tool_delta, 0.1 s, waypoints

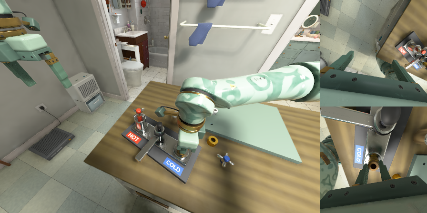R 79 353 178, 1 100 -1, 19 1 98, 30. L -339 168 284, 0 100 0, 100 0 -8, 110. Base. Camera 441, 0 69 73, 100 0 0

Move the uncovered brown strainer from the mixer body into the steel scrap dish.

R500500494499499500470 L501499500 B500500500
